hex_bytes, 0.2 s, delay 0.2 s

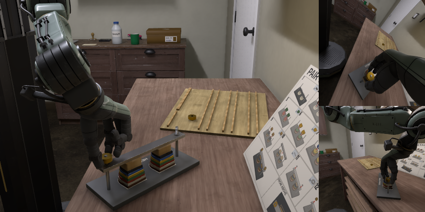R -128 345 615, 1 100 0, 39 0 92, 37, tips 19 28 149, 31 84 150, 8 85 150, -13 49 80. Base. Camera 452, -1 35 94, 100 2 0

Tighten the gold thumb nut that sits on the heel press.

800800800800800800B9D7FE83C8008007E48018007CE800800800800800800800
